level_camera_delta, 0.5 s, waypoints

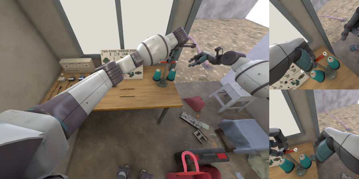R 455 471 656, -62 74 25, 37 0 93, 20, tips 21 30 153, 23 86 154, 8 54 93. L 293 466 688, -1 100 1, -18 1 -98, 3, tips 19 -42 152, 24 -74 153, 9 -56 79. Base. Camera 752, 0 78 63, 100 0 0

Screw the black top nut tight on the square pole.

R500500500500500500501t500500500i500500500m500500500 L500500500500500500501t500500499i500499500m500501501 B500500500
